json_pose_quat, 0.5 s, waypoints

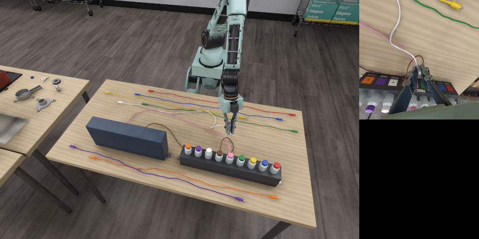R 482 181 99, 26 15 -96, -49 87 1, 11. Base. Camera 1171 133 936, -63 -19 -75, -26 96 -3
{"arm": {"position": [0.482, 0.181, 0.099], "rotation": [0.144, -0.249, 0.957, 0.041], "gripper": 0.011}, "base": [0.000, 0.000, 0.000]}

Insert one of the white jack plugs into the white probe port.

{"arm": {"position": [0.540, 0.107, 0.079], "rotation": [0.145, -0.066, 0.987, 0.009], "gripper": 0.000}}
